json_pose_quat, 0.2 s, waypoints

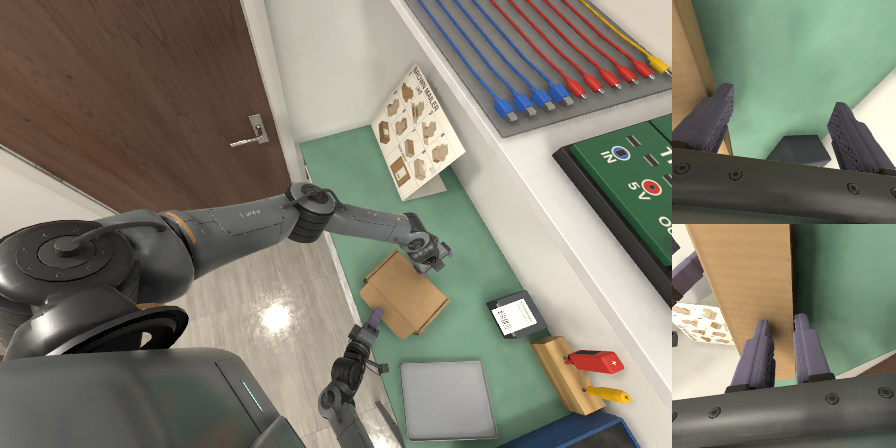R 345 9 42, 87 23 -44, -43 -12 -90, 22. L 595 -3 96, 38 -31 -87, 91 -7 42, 88. Base. Camera 199 43 970, 26 29 -92, 75 -67 0
{"right": {"position": [0.345, 0.009, 0.042], "rotation": [0.420, -0.674, 0.516, -0.322], "gripper": 0.022}, "left": {"position": [0.595, -0.003, 0.096], "rotation": [0.247, 0.732, 0.634, 0.045], "gripper": 0.088}, "base": [0.000, 0.000, 0.000]}

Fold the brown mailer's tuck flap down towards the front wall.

{"right": {"position": [0.353, 0.009, 0.046], "rotation": [0.433, -0.665, 0.508, -0.334], "gripper": 0.021}, "left": {"position": [0.593, -0.002, 0.096]}}
